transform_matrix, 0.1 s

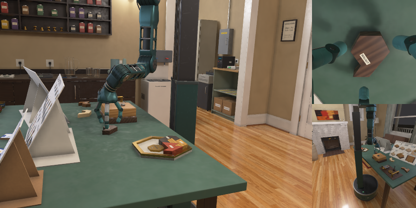R 268 196 48, 0 -1 -100, -88 47 0, 92, tips 0 -36 153, 46 27 153, -63 36 153. Base. Camera 145 1429 386, -8 -98 -20, -100 8 3
matrix: -0.470 -0.883 0.000 0.268 -0.883 0.470 -0.005 0.196 0.005 -0.002 -1.000 0.048; gripper: 0.092; thumb: 0.000 -0.036 0.153; index: 0.046 0.027 0.153; middle: -0.063 0.036 0.153
base: 0.000 0.000 0.000

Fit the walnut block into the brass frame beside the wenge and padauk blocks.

matrix: -0.470 -0.883 0.000 0.268 -0.883 0.470 -0.003 0.197 0.002 -0.002 -1.000 0.030; thumb: 0.000 -0.037 0.153; middle: -0.064 0.036 0.152
base: 0.000 0.000 0.001
